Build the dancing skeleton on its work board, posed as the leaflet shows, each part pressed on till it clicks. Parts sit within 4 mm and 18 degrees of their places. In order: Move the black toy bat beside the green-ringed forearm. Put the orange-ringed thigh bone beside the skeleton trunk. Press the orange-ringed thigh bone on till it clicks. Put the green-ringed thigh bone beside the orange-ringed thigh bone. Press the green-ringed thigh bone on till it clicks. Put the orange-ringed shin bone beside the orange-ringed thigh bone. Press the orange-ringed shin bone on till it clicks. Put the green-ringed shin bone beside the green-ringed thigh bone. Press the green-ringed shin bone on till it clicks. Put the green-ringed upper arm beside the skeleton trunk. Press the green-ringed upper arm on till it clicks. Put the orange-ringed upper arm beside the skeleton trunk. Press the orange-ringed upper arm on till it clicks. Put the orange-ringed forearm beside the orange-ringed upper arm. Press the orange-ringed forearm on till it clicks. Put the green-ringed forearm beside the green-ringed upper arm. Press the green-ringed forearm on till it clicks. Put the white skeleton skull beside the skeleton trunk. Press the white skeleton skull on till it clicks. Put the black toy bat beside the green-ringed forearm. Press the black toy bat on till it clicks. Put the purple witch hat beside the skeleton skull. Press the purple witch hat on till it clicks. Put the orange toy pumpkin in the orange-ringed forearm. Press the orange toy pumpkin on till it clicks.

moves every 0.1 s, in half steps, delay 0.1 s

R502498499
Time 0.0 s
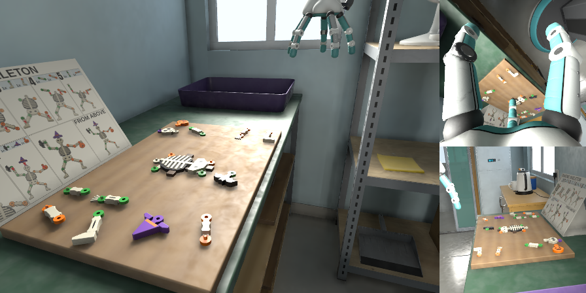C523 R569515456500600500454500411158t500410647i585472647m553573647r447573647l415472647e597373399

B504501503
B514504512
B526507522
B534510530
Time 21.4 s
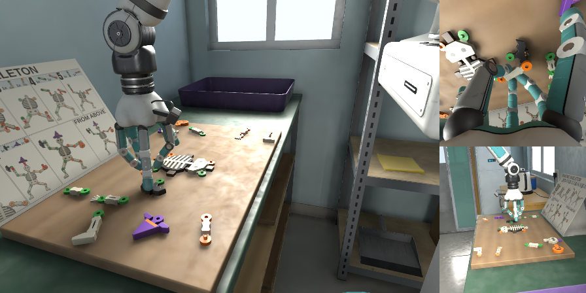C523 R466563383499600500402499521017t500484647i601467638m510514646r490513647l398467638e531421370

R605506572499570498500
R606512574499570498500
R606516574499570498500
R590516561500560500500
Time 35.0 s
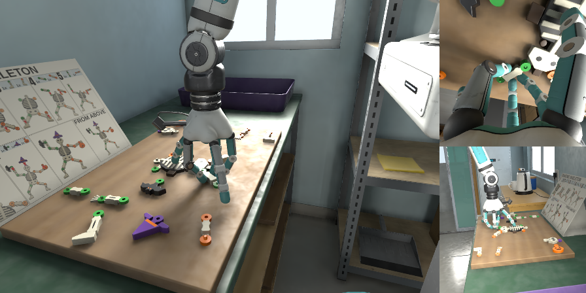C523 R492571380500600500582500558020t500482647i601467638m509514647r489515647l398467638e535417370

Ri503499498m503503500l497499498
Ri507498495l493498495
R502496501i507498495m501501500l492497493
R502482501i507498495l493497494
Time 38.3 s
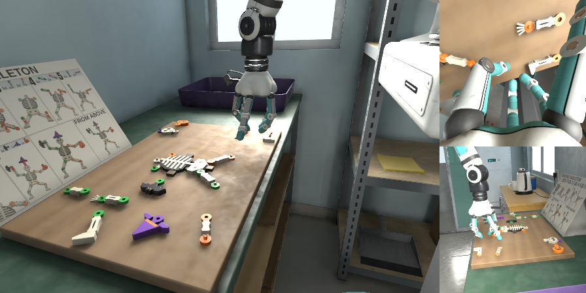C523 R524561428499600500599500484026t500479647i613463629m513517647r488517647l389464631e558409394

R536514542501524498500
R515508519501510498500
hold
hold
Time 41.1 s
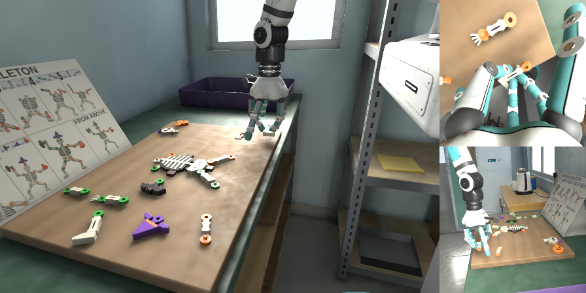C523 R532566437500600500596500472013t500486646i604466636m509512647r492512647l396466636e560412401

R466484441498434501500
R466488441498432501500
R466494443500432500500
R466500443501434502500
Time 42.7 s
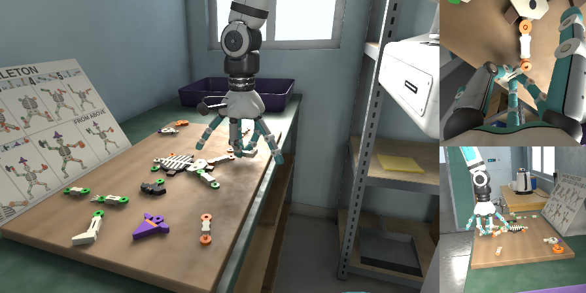C523 R511568403500600500545500589013t500486646i602466638m509512647r492512646l398467638e547412383

R504504501
R504506501500502500500
R504506501
R502508501
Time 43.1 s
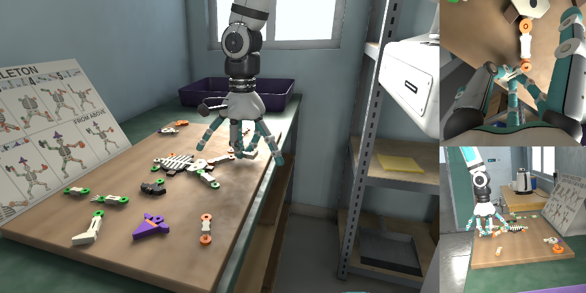C523 R511569403500600500546500589013t500486646i602466638m508512646r491512646l398467638e546412384

R502508501
R502506499
R502506499
R502506499
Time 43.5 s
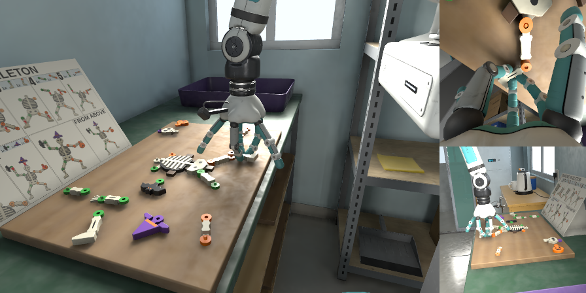C523 R511571403500600500546500589013t500486646i602466638m508512646r491512646l398467638e544414385

hold
hold
hold
Rt500502499m500499500r500499500
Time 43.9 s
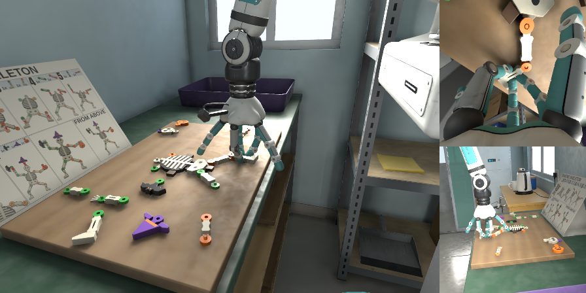C523 R511572403500600500546500589013t500486646i602466638m508512646r491512646l398467638e544414385

Rt500501500m500499500r500500501
Rt500499500m500501500r500501500
Rm501501500r499501500
Rt500499499r499501499
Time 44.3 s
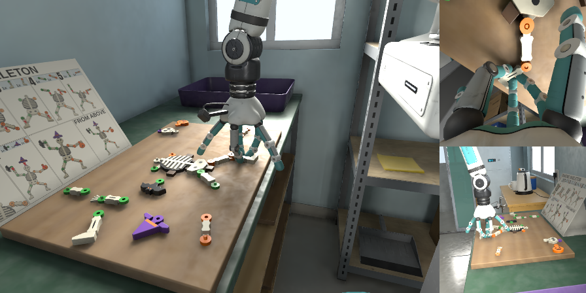C523 R511572403500600500546500589015t500485647i602466638m509512647r491513647l398467638e544414385

Rt500498500m501501500
Rt500496500m502503500r497503500
Ri502499498l498499498
Ri506498495m502502500l494498495
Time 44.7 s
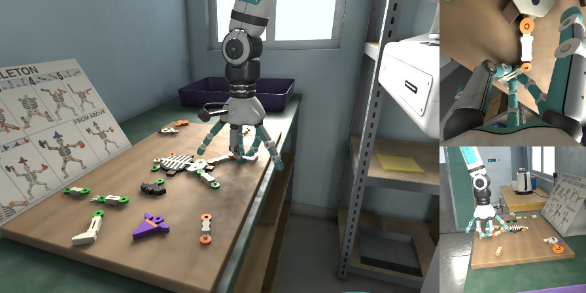C523 R511572403500600500546500589020t500482647i602466638m510514646r490514646l398467638e544414385

Rt500499500i508498494l492497494
R501490502i508498494m501501500l493498495
R501474502i505499496l495499496
R494472516i503499497
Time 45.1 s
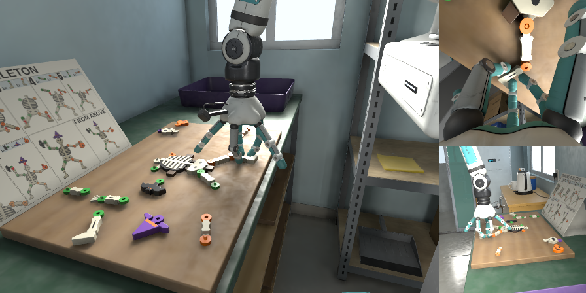C523 R511571403500600500546500589024t500480647i610464632m511516646r488516647l390464632e545414385

R479484545
R474498550l497499497
R488508526
R499512504
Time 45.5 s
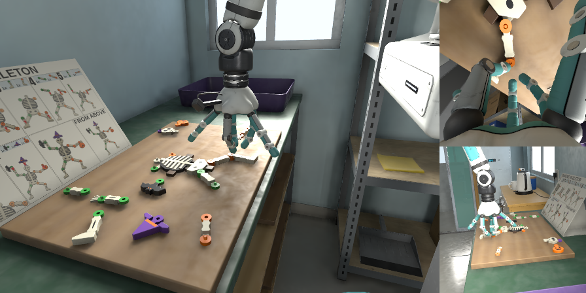C523 R507567410500600499546500589024t500480647i612463629m512516647r488516647l390464632e546414387

R502512499
R502514499t500499500l498499498
R502520501t500498501
R504522501
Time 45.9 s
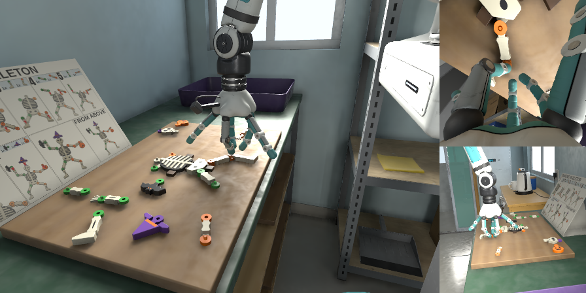C523 R507569411500600499546501589023t500482645i613463629m512516647r488516647l388464630e544415388

Rt500495503l500500499
Rt500494504
R505518505t500493505
Rt500492506l497499497
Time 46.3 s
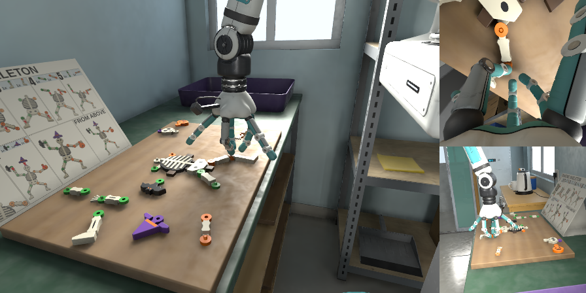C523 R507570410499600499546502589022t500483643i613463629m512516647r488516647l390464632e544415388

R505512503t500492506l496499496
R505500503t500491506l496499496
R505488503t500491505
R504478501t500492504l496499496
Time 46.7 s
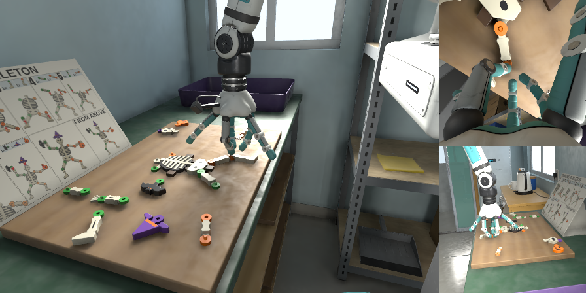C523 R507569411499600499546501589023t500481646i613463629m512516647r488516647l390464632e545415388

R496474491502502499500t500498501
R484478479502506499500t500504498
R464482458502514499500t500505497
R436482430500524500500t500504497
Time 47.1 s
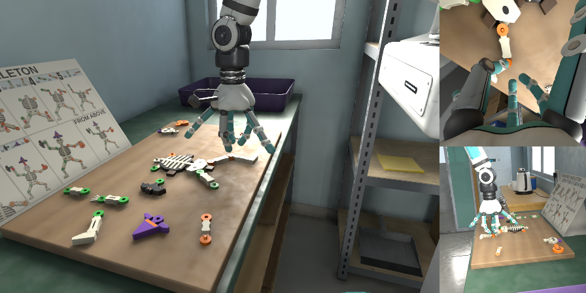C523 R505565409500600500548500588028t500475650i613463629m512516647r488516647l389464631e547412385

R421482411500530500500
R418484406500532500500
R418486406499532502500
R418490408499532502500
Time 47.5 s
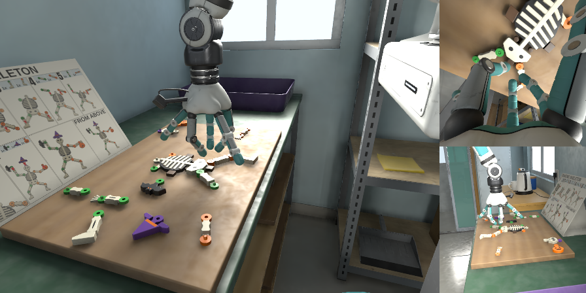C523 R489561391501600501565499576025t500479647i613463629m512516647r488516647l389464631e541413374

R419494410498532501500
R419498410498532501500
R418502408499532502500
R418506408499532502500
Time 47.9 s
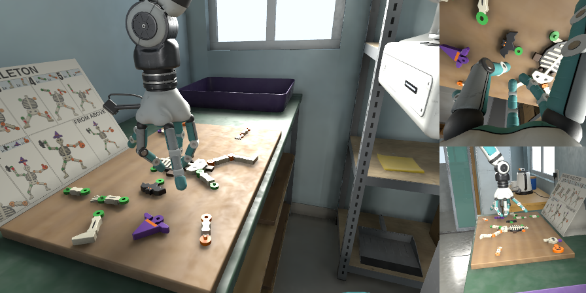C523 R468560368501600500583499555025t500479647i613463629m512516647r488516647l389464631e531419361

R418508408498532501500
R419512410498532501500
R430514423501526502500
R455512448501516502500
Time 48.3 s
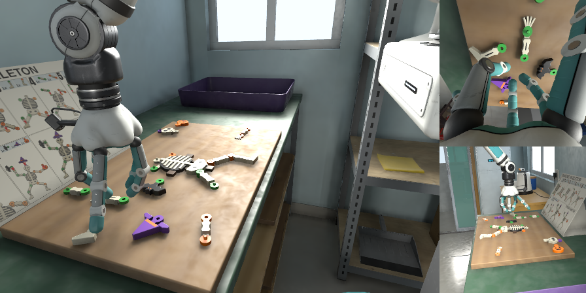C523 R450563348501600500594499534025t500479647i613463629m512516647r488516647l389464631e522431351

R478506473499510502500
R494502491
hold
hold
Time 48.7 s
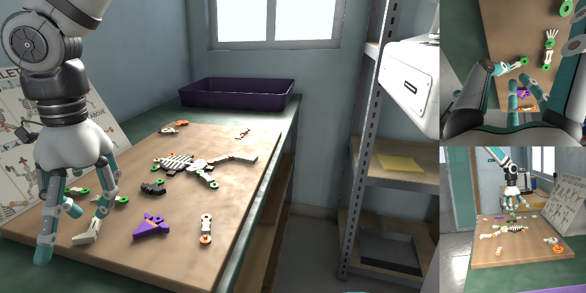C523 R445564342500600500596500527025t500479647i613463629m512516647r488516647l389464631e520433349

hold
hold
R504512499500498500500
R505526497
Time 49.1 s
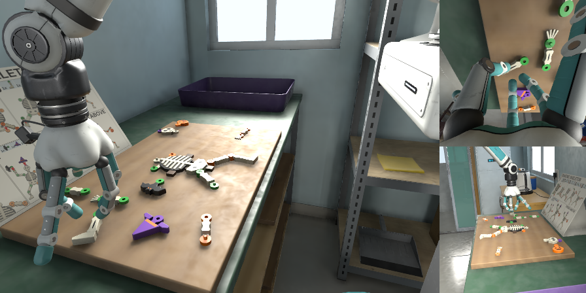C523 R445566342500600500596500528025t500479647i613463629m512516647r488516647l389464631e520434349

R503528497
R502520499
R502512501
R502506501t500502500m499499500r502498500l499499498
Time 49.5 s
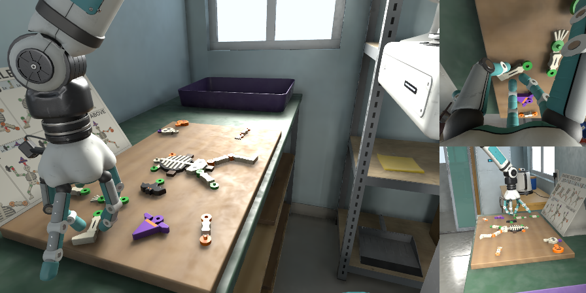C523 R445571341500600500596500528025t500479647i613463629m512516647r488516647l389464631e518437349

Rt500505500m497496500r503496500
Rr503496500
R502498501t500505500m497496500r504495500
Rt500505500m497496500r504495500
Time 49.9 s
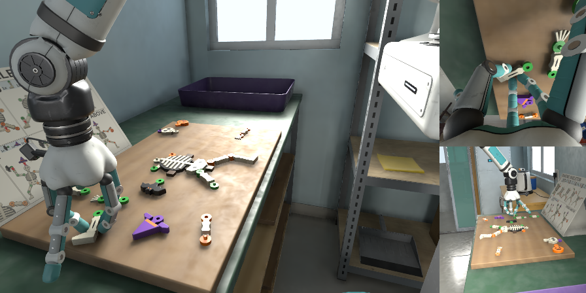C523 R445571341500600500596500528016t500484647i613463629m509513647r491512647l391465633e518437349

Rt500501500m497495500r504495500
Rt500502499m499498499r501498499
Rt500504497i497501503m498497497r502497497l498499498
Ri495502505l499500499
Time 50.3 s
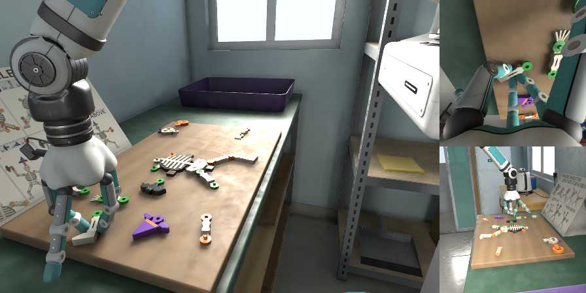C523 R445571341500600500596500528013t500484647i613463629m508512648r493510648l392465633e518437349

R502492501i494502505m499498498l501500500
R502484501i495502504r501497498
R502478501l499500499
R505474503500498500500i495501503l498500498
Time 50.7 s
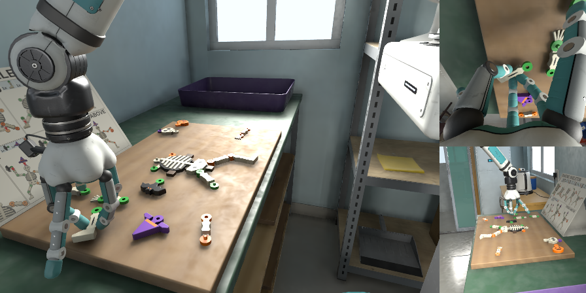C523 R445570341500600500596500528013t500485646i606466635m508512646r493511647l396466637e519436349

R519476510500490500500
R538480519500482500500
R569480536500464500500
R598478551500448500500
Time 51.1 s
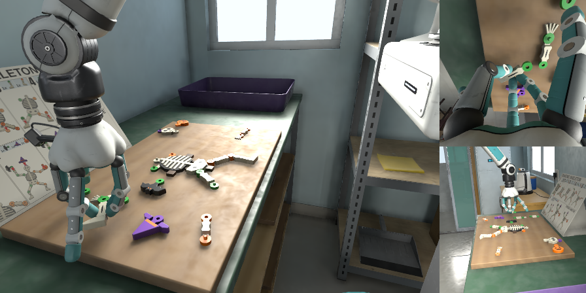C523 R451565344500600500592500539013t500485646i602466637m508512646r493511647l398467638e522431350

R613482560500442500500
R615490561499442498500
R613500560499442498500
R612506558499442498500
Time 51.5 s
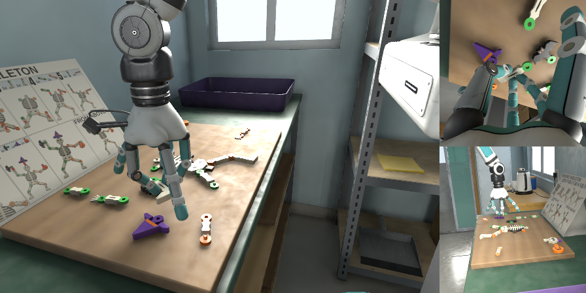C523 R478563359500600500563500578013t500485646i602466637m508512646r493511647l398467638e535415358

R613514560502440499500
R608518557502442499500
R581518543499458498500
R550516526499474498500
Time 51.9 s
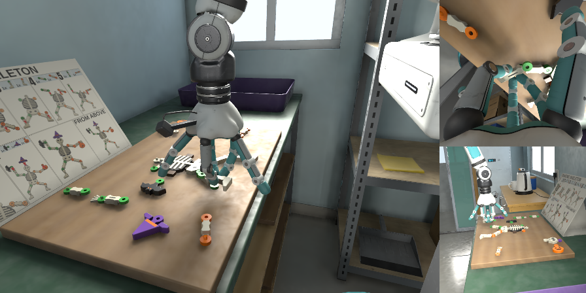C523 R498566369500600500530500595013t500485646i602466637m508512646r493511647l398467638e541411363

R524508512
Ri500501501m500497499r500496499
hold
hold
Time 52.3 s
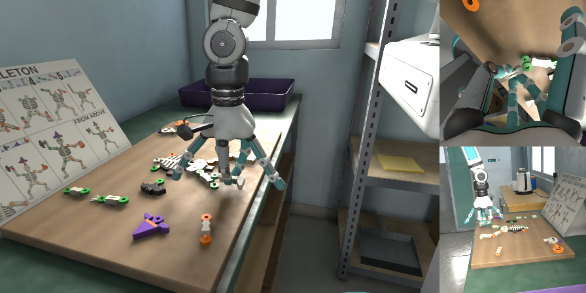C523 R503568372500600500522500597013t500485646i602467637m509512646r492511647l398467638e541411365

R500504500500494500500
R499508498500488500500
R501510498
R502508499
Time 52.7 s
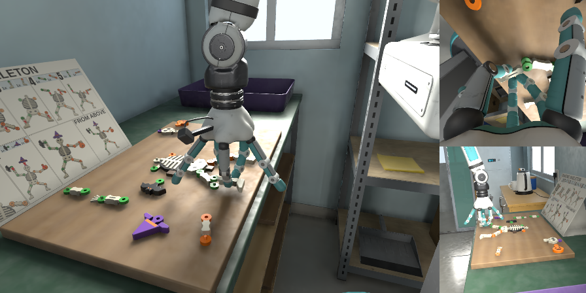C523 R502569371501600500517500598013t500485647i602467638m509512646r492511647l398467638e540412365

R502506501501500502500
R501506502
R502506501
R502504501
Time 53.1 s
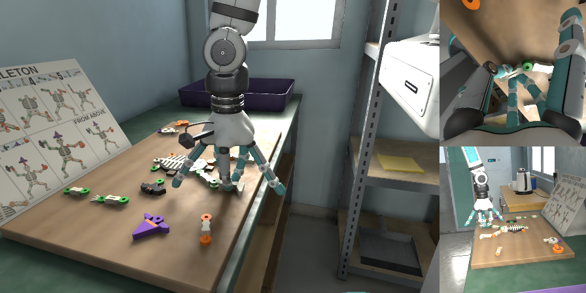C523 R502571371500600500517500599013t500485647i602467638m509512646r492511647l398467638e538413365

R502502499
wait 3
Rt500502499m500499499r500498499l498499498
Rt500501500m500499500r501500500l499500500
Rt500499500m500501500r500501500
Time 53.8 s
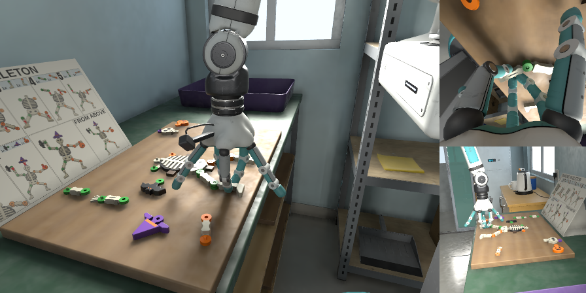C523 R502571371500600500517500599013t500485646i602467638m509512646r492511647l398467639e538414365

Rm501501500r499501500
Rt500499500
Rt500498500m502501500r498501500l501500501
Rt500495500m503503500r497503500
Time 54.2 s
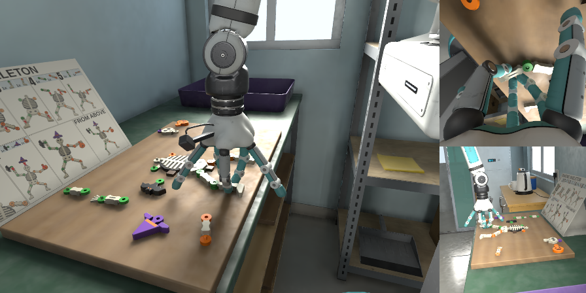C523 R502571371500600500517500599016t500484647i602467638m509513646r492512647l397467638e538414365

Rt500496500
Rt500498500i505498496r497504500l495498496
Ri508497494l494498495
R502490501i509497493r499502500l492497493
